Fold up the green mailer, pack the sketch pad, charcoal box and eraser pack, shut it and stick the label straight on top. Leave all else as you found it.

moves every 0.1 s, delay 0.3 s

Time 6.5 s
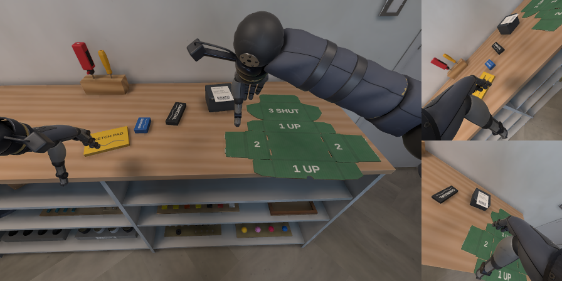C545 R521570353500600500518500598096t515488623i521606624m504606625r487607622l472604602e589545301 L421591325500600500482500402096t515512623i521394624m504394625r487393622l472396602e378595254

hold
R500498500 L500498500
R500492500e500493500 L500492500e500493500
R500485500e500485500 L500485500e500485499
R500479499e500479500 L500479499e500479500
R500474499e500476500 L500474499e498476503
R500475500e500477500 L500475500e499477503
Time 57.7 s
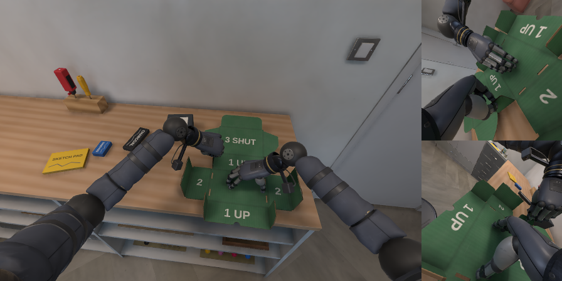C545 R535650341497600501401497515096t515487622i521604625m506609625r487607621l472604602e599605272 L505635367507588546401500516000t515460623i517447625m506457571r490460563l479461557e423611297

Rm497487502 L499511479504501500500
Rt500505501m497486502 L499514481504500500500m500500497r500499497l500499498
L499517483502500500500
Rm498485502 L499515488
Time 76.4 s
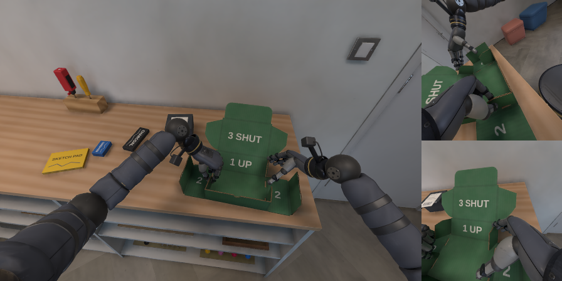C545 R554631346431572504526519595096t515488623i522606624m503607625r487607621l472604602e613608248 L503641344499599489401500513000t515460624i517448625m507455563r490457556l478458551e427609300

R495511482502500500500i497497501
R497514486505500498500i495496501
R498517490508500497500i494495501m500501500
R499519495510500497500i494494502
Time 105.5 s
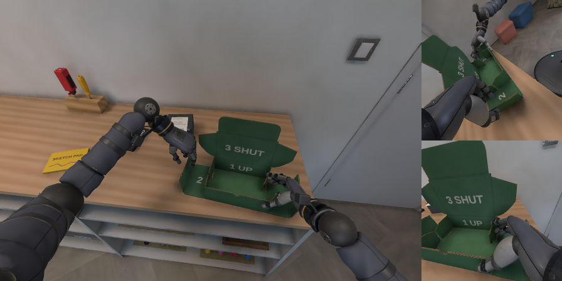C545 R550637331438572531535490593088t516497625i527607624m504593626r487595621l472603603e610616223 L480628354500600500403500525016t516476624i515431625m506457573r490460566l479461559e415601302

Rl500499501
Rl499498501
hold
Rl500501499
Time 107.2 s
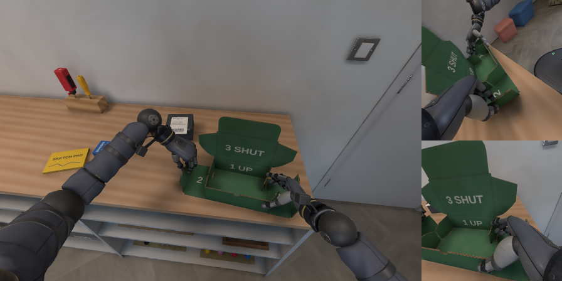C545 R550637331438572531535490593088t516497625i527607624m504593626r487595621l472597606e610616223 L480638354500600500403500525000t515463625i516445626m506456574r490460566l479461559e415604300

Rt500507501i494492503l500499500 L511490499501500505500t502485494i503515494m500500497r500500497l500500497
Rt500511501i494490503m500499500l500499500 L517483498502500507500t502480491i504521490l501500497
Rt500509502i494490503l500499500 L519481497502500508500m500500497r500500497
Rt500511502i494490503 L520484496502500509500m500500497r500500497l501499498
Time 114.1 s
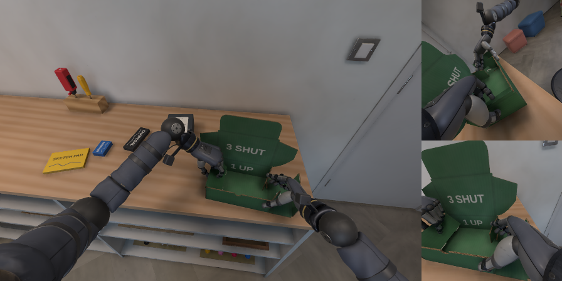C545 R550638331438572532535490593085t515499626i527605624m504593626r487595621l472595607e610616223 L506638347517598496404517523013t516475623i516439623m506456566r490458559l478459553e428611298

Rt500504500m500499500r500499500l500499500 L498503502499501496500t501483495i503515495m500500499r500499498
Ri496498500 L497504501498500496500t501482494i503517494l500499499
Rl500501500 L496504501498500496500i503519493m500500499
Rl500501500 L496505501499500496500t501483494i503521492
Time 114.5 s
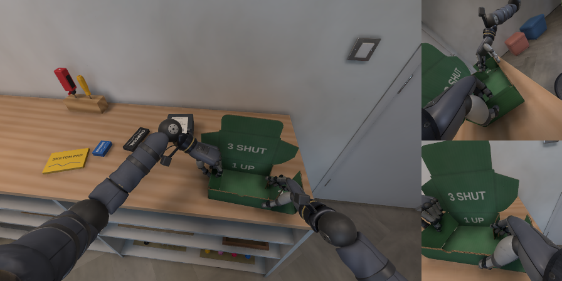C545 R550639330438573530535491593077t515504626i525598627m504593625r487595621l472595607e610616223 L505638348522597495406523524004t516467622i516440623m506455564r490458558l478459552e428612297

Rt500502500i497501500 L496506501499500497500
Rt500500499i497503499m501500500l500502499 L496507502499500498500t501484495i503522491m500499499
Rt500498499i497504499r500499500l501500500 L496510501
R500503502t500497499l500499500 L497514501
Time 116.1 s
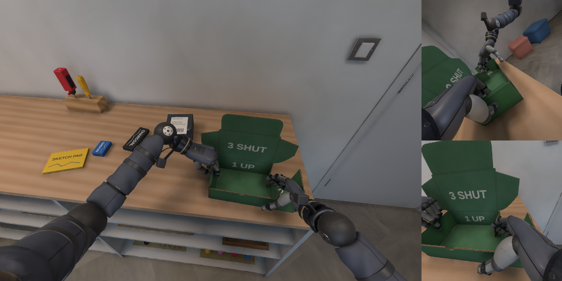C545 R550639330438573530535492593090t515495624i523600623m503600625r487598621l473598606e610616223 L504639349529596495407529523000t516460621i516440624m507454562r490457556l478458551e427613296

R501503503498501501500i494496501 L497516498498500501500
R502504504i493496501m504500500 L496523496498500503500
Rm505500500 L497522496498501503500
Ri493497501 L497522497
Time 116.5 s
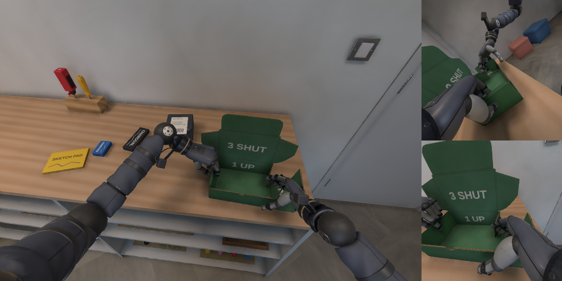C545 R550639331438573530535492593089t515495624i523600625m503600626r487598621l473598606e610616223 L504640349529595495407530523000t516459620i516439624m507454562r490457556l478458551e427613296

hold
Ri492498500
Rm505500500
hold
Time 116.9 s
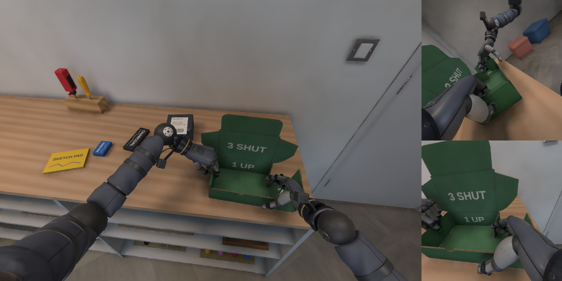C545 R550639332438573530536492593088t515495624i522598626m503599625r487598621l473598606e610617224 L504640350529596495407529523000t516458619i516440624m507453563r490457556l478458551e427613296

hold
Ri491498499
Rm505500500 L499522496t501493498i502517494
L500523496t501496499i502514495
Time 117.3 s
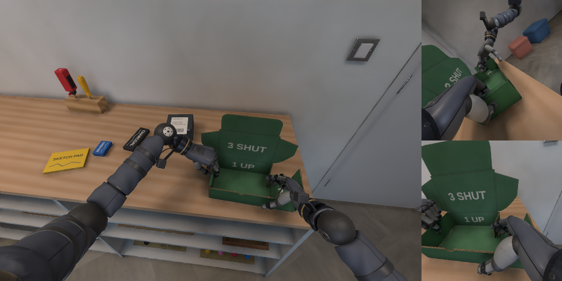C545 R550639332438573530536491593088t515495624i522598626m503599625r487598621l473598606e610617224 L504640350529596495407529523000t516458619i516440624m507453563r490457556l478458551e427613296

Rm506500500 L501525496t501497500i502512496
Ri491498499 L502525496t501498501i502511497
Ri490498499 L501526496498500503500i501509497
Ri490498500m506499501 L501526496498500504500t500496500i501508498
L500527496498501505500t500495499i501507498
L500528496498501505500i501506498
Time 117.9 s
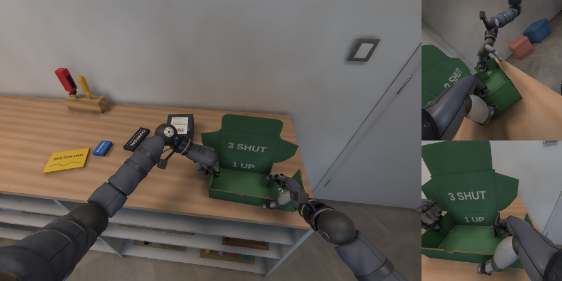C545 R550639332438573530536492593088t515495624i522598625m503599625r487598621l473598606e610617224 L505641350529596495407529523000t516462622i516442623m507454561r490457556l478458551e428614296

Ri490498499 Lt500495498
Ri489498499m506498500 L499528496497501504500
Lt500495499
hold
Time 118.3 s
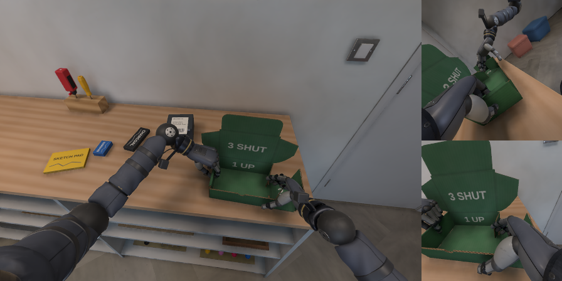C545 R550639332438573530536492593088t515495624i522598626m503599625r487598621l473598606e610617225 L505641350527596497407527523000t516463622i516443623m507454560r490457556l478458551e428613297

Rm507498501 Lt500495499i501505499
hold
Rt500505500i494495500m504494501r500495500l500496502 L499527496497500503500i501505498
R501506504t500506500i498495500m501494500 L499523497497499502500t500494498i501506498
R501506505t500506500i499495500r500494500l500496502 L499519499496498501500
R501506504t500506500i499495500m501494500r500494500l500496502 L499514500496497501500
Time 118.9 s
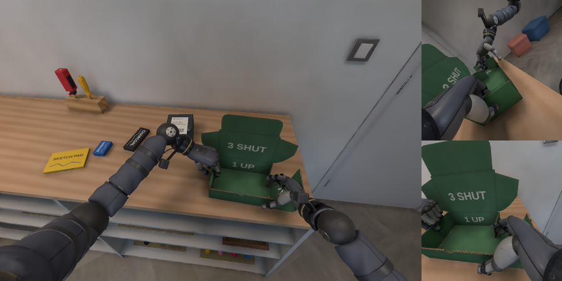C545 R550639332438573530536491593088t515496624i522598625m503599625r487598621l473598606e610617225 L505641350526596496406526524000t516464622i517443624m507454560r490457556l478458551e428613297

R501505504i499495500m500494501 L499511502497497500500
R502505505i498495500m500494501 L499510502498498500500t501492498i501508497
R502504505t500504500i498498500m500499500r500498500l500498501
R502504505t500510501i498497501m501500500
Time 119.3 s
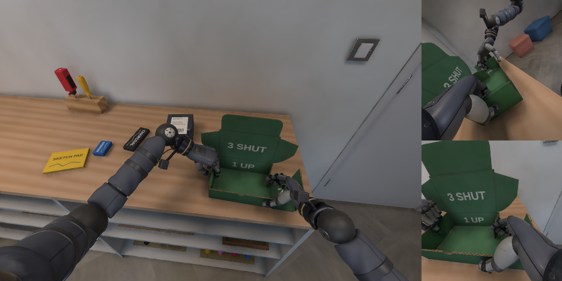C545 R550639332438573530536492593075t515503624i523593625m504594625r487590621l472592608e610617225 L505640349527596495406528520000t516464622i517443624m507454560r490457556l478458551e427614296

R502504505t501517501i498494501m501499500
Rt501517500m501497500 Li501509497
Rt501515499i498494500r500499500l500499500 Lt500492498
Rt500514499i499496500m500496500r500497500l501500500 L499513501
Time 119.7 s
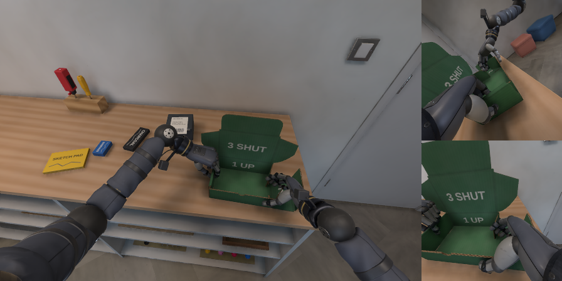C545 R551639333438573530536492593072t515504624i523590626m503592625r487588621l472590609e610616226 L505640349528596496406528519000t516464622i516443624m507454561r490457556l478458551e427614295

Rt499510499l500499500 L499517501
Rt499507500i500501500m500499500r500497500 L498520501
Rt499504500i500503499m500501500 L498522501
Rt499503500i500504499 L498524501498500503500
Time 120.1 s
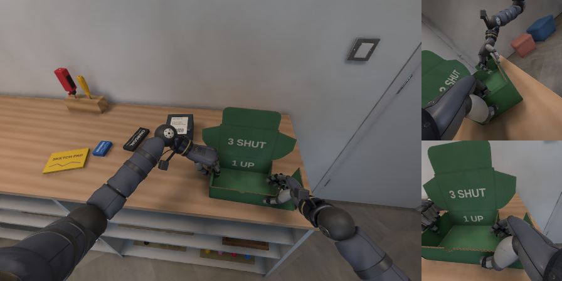C545 R551640333438573529536493593060t516510625i521583626m504588625r488586621l472591609e610616226 L505641349528596496406529519000t516464623i516444624m507454561r490457556l478458551e427614295

Rt499502500m500502500 L499525501
Rt499502500i500502500 L499526501498500504500
Rt499502500l500501500 L499526501498499505500
Ri500501500
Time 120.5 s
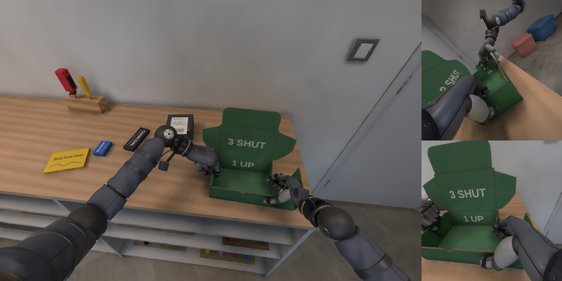C545 R551640334438573529536493593064t516508625i521586625m504587625r488584621l473590609e610616227 L505641350528596497406528519000t516463622i516443624m507453561r490457556l478458551e427614296

Rt499502500 L498527501
Ri500501500m500501500
hold
Rt500501500
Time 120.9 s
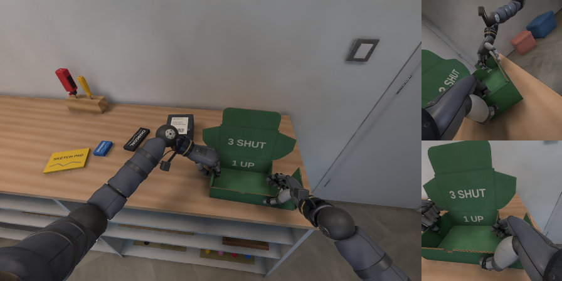C545 R551640334438573529536493593066t516507625i521587625m504588625r488584621l473591609e610616227 L505641350526596498405526518000t516463623i516444624m507454561r490457556l478458551e427614296

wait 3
R501504505
R501505507
R501505508
hold
hold
R500498506497500490500 L499523501
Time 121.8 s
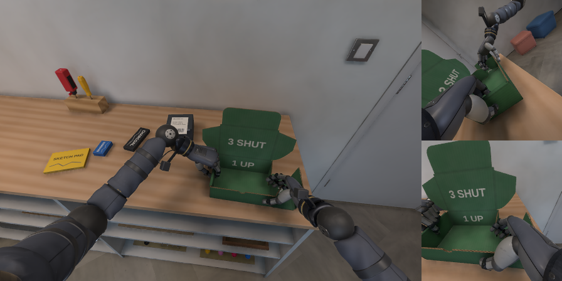C545 R551640334438573529536493593067t516506624i521588625m504588625r488584621l473591609e610617227 L505641350526596498405526518000t516463623i516444624m507454561r490457556l478458551e427614296

R500492506496500480500 L499519502497500504500
R499483506496500478500 L500516502497499504500
R500477505496499480500 L500513502
R503477504497494483500 L499512502
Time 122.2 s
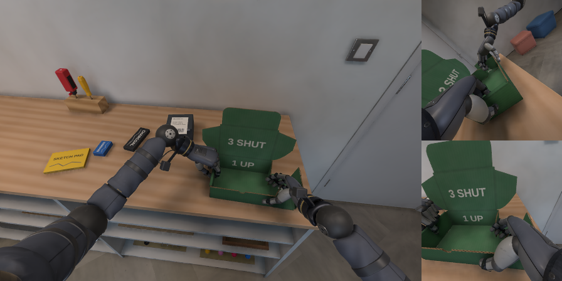C545 R551639334445579528535492593067t515506624i521588625m504588625r488584621l473590609e609617231 L505641350526597498405526518000t516463623i516444624m507454560r490457556l478458551e427614296

R506480504498486487500t500499500m500499500r500505500
R509486504498479490500 L499512502
R508493503499484495500
R504499503
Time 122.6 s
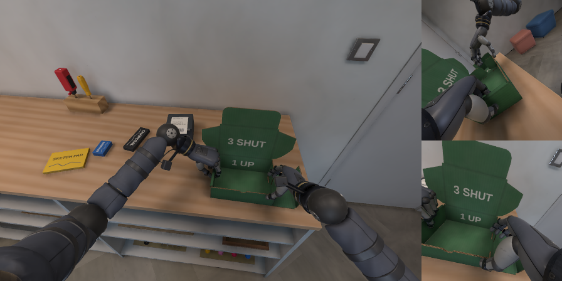C545 R552631334467592522526487596067t515507624i521588625m504589625r488584621l473590609e612613241 L505641349524597497404524517000t516463623i516443624m507454560r490457556l478458551e428614296

hold
R500501502 L500501502500500500500
hold
Lt501491497
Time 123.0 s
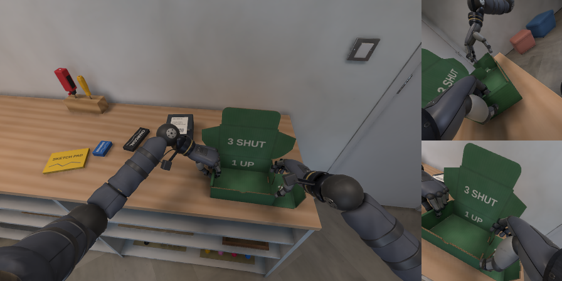C545 R555628334470594515508487599068t515505624i521588625m504588625r487589621l473590609e616608243 L505641349524597497404524517000t516463623i516443624m507454561r490457556l478458551e427614296

hold
hold
R502498498500493498500 L499506500499500501500
R504495497500486496500 L499510500498500502500
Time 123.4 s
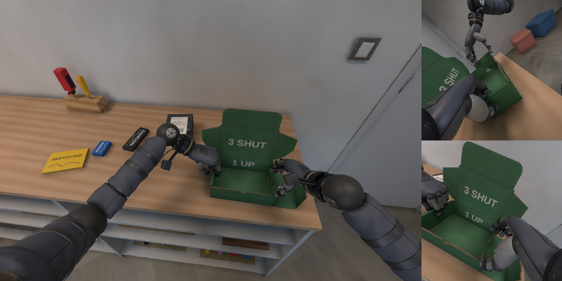C545 R555628334470594515508487599068t515505624i521588625m504588625r487589621l473590609e616608241 L505640349524597497404524517000t516463623i516443624m507454562r490457556l478458551e427614295

R508493498499478495500
R511492501498472494500 L499510500
R513492504498470494500
R512492504498470494500 L498510500
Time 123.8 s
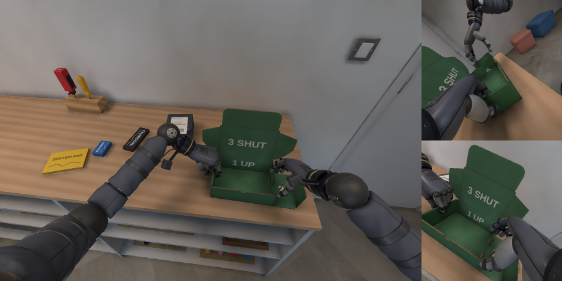C545 R556626333472595511494487599068t515505624i521588625m504588625r487589621l473590609e621602243 L505641350523597497404523517000t515463623i516443624m507454561r490457556l478458551e428613296

R512492503499469494500
R512491503499469493500
R512492503498469493500
R511492502498471494500
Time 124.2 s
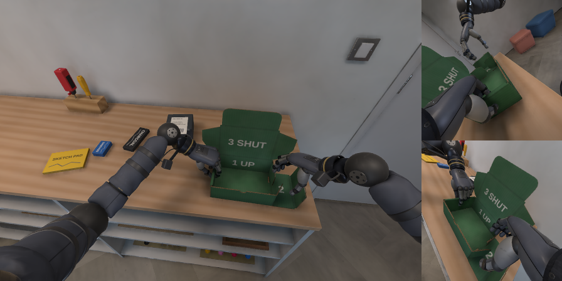C545 R561622333479598498452492587068t515505624i521588625m504588625r488589621l473590609e626592249 L505641350523597497404523517000t515463622i516443624m507454561r490457556l478458551e428613296

R506496502499481496500
R502499501
hold
hold
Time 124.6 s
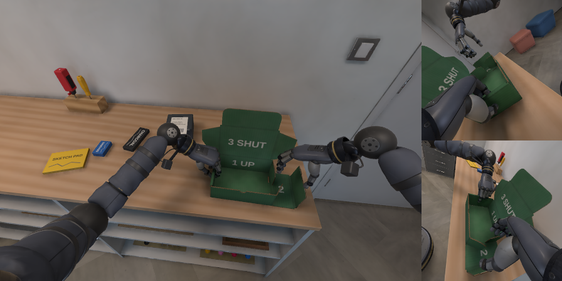C545 R567619333491599489419499559068t515505624i521588625m504588625r488589621l473590609e625588258 L505641350523597497404523517000t515463622i516443624m507454561r490457556l478458551e428613296

hold
hold
hold
R500500500
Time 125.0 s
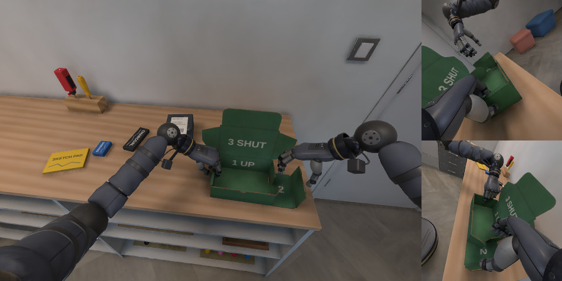C545 R567619333492599489418500557068t515505624i521588625m504588625r488589621l473590609e625588258 L505641350523597497404523517000t515463622i516443624m507454561r490457556l478458551e428613296

hold
hold
R499501501
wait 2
Rt500498500i499503500m500495499r500499500
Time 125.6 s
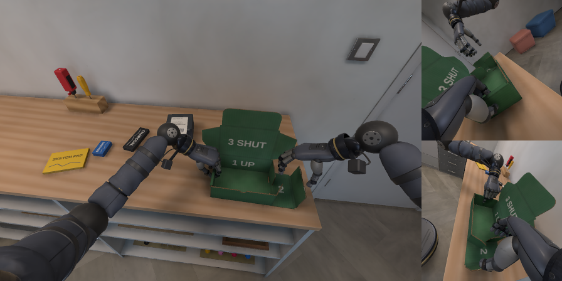C545 R567618333492599489418500557068t515505624i521588625m504588625r488589621l473590609e625588257 L505641350523597497404523517000t515463622i516443624m507454561r490457556l478458551e428613296

Rt500493500i497509500m500478491r500484496l500493502
Rt500488500i495511500m501460469r501463482l503468498
Rt500488499i495513498m502465459r502456458l507449477
Rt500490498m502480462r502471454l505460455
Ri498505499m501494479r501488469l502483456
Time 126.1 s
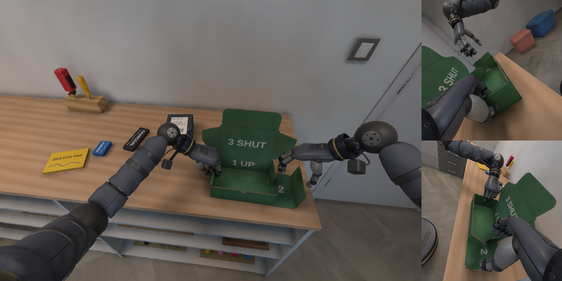C545 R567619333492599489418500557068t515501625i519595626m504573619r488578619l473585610e625588257 L505641350523597497404523517000t515463622i516443624m507454561r490457556l478458551e428613296

Rm500499492r501498489l500499477
Ri500501500m500500497r500500497l500501491
Rr500500498l500501497
Rr500500498l500501497
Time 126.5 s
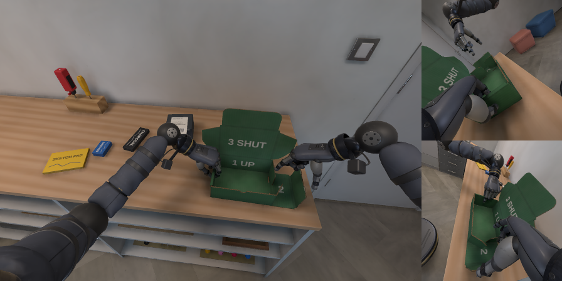C545 R567618333492599489418500557071t515489623i515605624m506544576r490540571l479538566e625588257 L505641350523597497404523517000t515463622i516443624m507454561r490457556l478458551e428613296

Rr500500498
Rr500500498
Rr500500498
Rr500500498
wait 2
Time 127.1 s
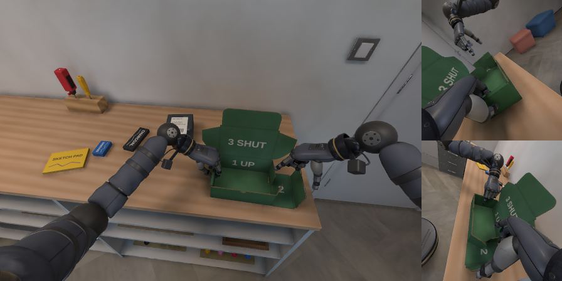C545 R567618333492599489418500557072t515488623i515606624m506544574r490540566l478539560e625588257 L505641350523597497404523517000t515463622i516443624m507454561r490457556l478458551e428613296

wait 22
Lt503491498
hold
hold
hold
R501502501t500511502i500495502 L499508500t501494498i501507498
R501504500501500499500t500518502i500488502 L499505501498499501500t500498499i500502499
R502506500502500499500 L500503502t500501500i500499500m500500501
R502506500502501499500t500511500i500488500 L500499503499499501500t500502500i500498500m500499500
R502505499502501498500t500511500i500490500 L500486503501499505500t500503500i500497500m500499500
R501505499t500513500i500489500 L500471502501499508500t500505500i500496500m500501500
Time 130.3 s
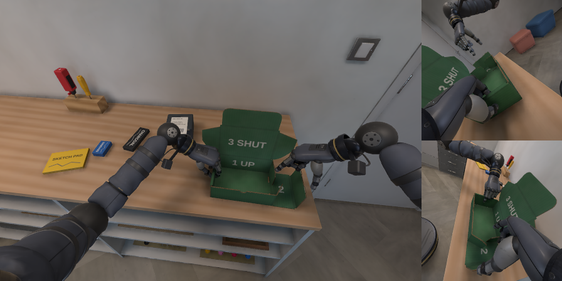C545 R567619332493599490418500557054t515501625i515597626m506544574r490540566l478539560e625589256 L505641349522597496404523516000t515463623i516442624m507454562r490457556l478458551e428613296

R501505498502500499500t500512500i500489500 L502465500501498510500t500515501i499486501m500502504r500502504l500501501
R502504498502501499500t500510500i500490500 L504470498501494510500t500523501i499477501m500502507r500501504l501503504
R502504498502501499500t500507500i500488500 L512482497500484507500t499528501i499472501m500502508r500503504l501502506
R501505499502501499500t500500499i500497499 L519494496500475505500t500529501i500472500m500501508r500501505l501501505
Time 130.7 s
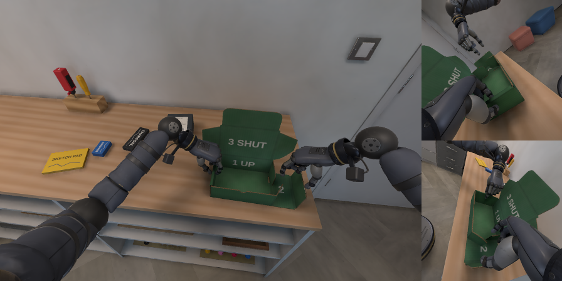C545 R568622332495600493419500558033t515515625i515583626m506544574r490540566l478539560e626589254 L505633350514599497402514515007t515468623i516438624m507454562r490457556l478458551e428609300

R501505498502500498500t501507498i501491498m500500498r500501498l500500498 L524501495499470503500t500522500i500479499r500501505
R501505498t500501500i500497500m500499500r500501500l501500500 L525502495499468502500t500515498i500487498r500499503l500500502
R502505498502501499500t500506499i500493499m500500499r500500499l501500499 L525504494499468502500m500500501r500500502
R502505499502501499500t501508498i501491498m500500497r500500497l501500498 L523506495500470503500l500500501
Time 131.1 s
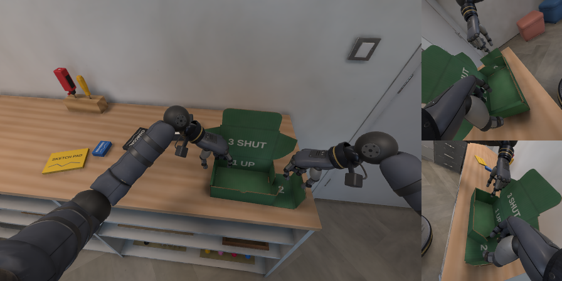C545 R568624331497600496419500559021t515522624i515573625m506544574r490540566l478539560e627589252 L510627349504600500401504488058t515502625i515403626m507457572r490460563l479461557e430610300

R502504499t500501500i500499500m500500501r500500501l500500501 L516517496500479502500r500500501
R501503499501500499500t500503500i500497500m500499500r500500499l500500499 L508529498500488501500m500500501l501500501
R500502499t499494502i498506502m500500502r500500502l500500502 L502537500
R499502499501500499500i499504501l500500501 L500539500
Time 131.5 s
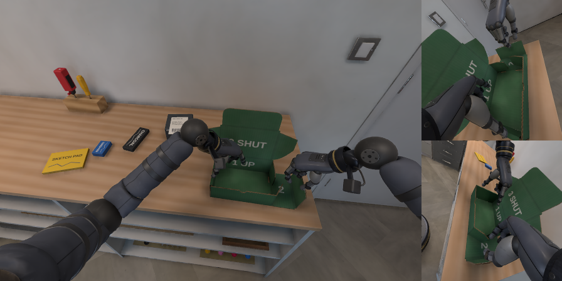C545 R569626331499600498420500559008t516530623i516564624m506544572r490540564l479539558e627589250 L520629347501600500415500447071t515512623i515395624m507457574r490460565l478461559e438615297

Rm500501501 L499535500
L499528500
Rm500500501 L500521500
L500516499
